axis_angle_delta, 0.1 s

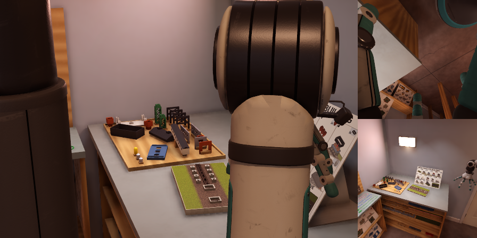R 477 -204 285, 0 0 -100, 0 100 0, 158, tips 0 -90 147, 112 -36 130, 53 73 147, -53 73 147, -112 -36 130. Base. Camera -315 164 661, 93 -22 -30, -23 -97 -2

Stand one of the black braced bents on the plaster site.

position: 0.1 0.0 0.2; gripper: 15.3; thumb: 0.0 0.7 0.0; index: 0.1 0.0 -0.1; middle: -0.4 -0.6 0.0; ring: 0.4 -0.6 0.0; little: -0.1 0.0 -0.1
